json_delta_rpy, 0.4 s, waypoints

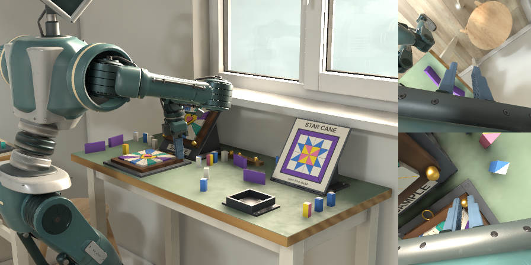R 419 -83 33, 9 -5 -99, -39 -92 1, 13. L 290 398 155, 0 -1 -100, 80 60 -1, 28. Base. Camera -764 -1481 572, 65 72 -25, 74 -68 -2

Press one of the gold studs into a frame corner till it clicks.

{"right": {"position": {"x": -0.7, "y": 0.8, "z": -1.1}, "grip": 0.25}, "left": {"position": {"x": -0.2, "y": 0.3, "z": -0.5}}, "base": {"forward": -0.2, "left": -0.1, "turn_left": 0.0}}
